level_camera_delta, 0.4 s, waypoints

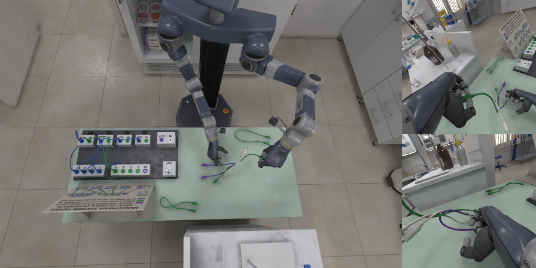R 181 1159 285, 69 62 -38, -48 0 -88, 16, tips 17 25 106, 17 69 108, 6 43 74, -10 40 66, -22 39 60. L 298 882 227, -21 97 11, 44 0 90, 1, tips 18 -34 106, 19 -57 107, 6 -45 63, -10 -43 56, -22 -42 51. Base. Camera 1963, 4 93 36, 100 -4 0

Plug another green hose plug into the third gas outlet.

R500500500500500500499t500500500i500500500m500500500r500500500l500500500 L495470503500500500499t503484491i503515490m500500500r500500500l500500500 B500500500
